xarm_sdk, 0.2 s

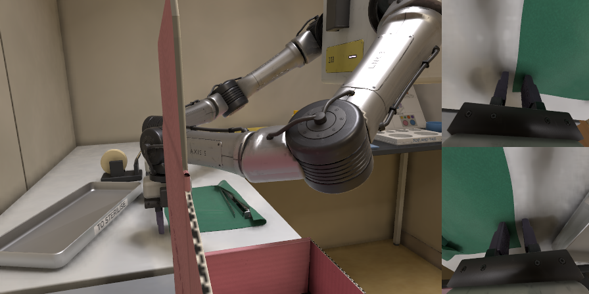R 561 8 16, 0 0 -100, 99 12 0, 26. L 535 194 16, 0 0 -100, -99 -13 0, 26. Base. Camera 464 819 313, -7 -97 -21, -100 7 -3
right.set_servo_cartesian([560.7, 7.8, 15.5, -179.9, 0.3, 97.1])
right.set_gripper_position(238)
left.set_servo_cartesian([535.1, 193.7, 15.9, -179.9, 0.0, -82.7])
left.set_gripper_position(239)
base.move(0.0, 0.0, 0.0)

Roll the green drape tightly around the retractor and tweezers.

right.set_servo_cartesian([560.6, 8.2, 11.0, -180.0, 0.3, 97.1])
left.set_servo_cartesian([534.0, 193.5, 10.1, -179.9, 0.0, -82.7])
